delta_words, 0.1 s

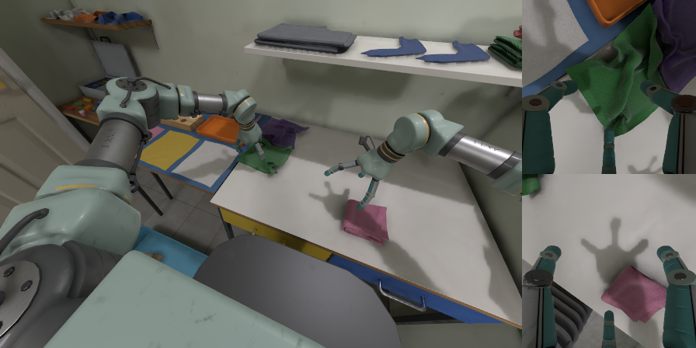R 301 461 366, -25 96 10, 89 27 -36, 142, tips 0 -82 147, 71 41 147, -71 41 146. L -32 494 585, 12 96 24, 43 -27 86, 101, tips 0 58 146, 50 -29 146, -51 -29 147. Base. Head 22 48. Camera 1320, 0 75 67, 100 0 0

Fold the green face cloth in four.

R right 0t500500500i500500500m500500500 L right 1 down 9 away 2 open 1t500500500i500500500m501501499 B500500500 E499500
